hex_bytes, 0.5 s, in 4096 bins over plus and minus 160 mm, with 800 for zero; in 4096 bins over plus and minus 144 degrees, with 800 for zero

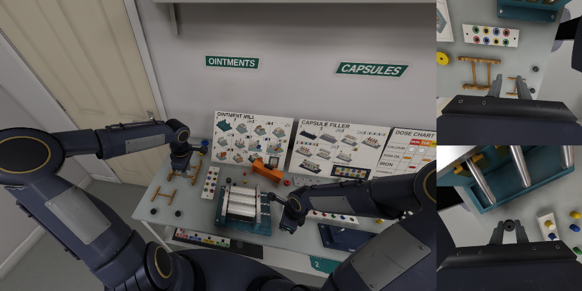R 270 670 224, 1 100 0, 50 0 86, 24. L -137 532 390, 0 100 0, -18 0 -98, 31. Base. Camera 707, 0 69 72, 100 0 0

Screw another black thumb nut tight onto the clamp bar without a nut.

9FC8EF3FC7FC8046C6FFF801800800800800800B8D800800800
